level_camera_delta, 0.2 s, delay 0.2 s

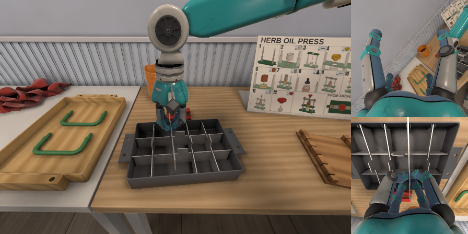R -11 249 279, 0 100 -7, -76 5 64, 0, tips 0 -6 121, 7 0 122, 0 7 122, -7 0 122. L -244 -223 190, 39 29 87, 92 -16 -36, 126, tips 0 73 123, 73 0 123, 0 -73 123, -73 0 123. Base. Head -20 38. Camera 364, 0 62 79, 100 0 0

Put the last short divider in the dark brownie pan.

R501503500506502501500t500526478i464501462m499463462r538501460 L500500500500500500500 B500500500 E500500
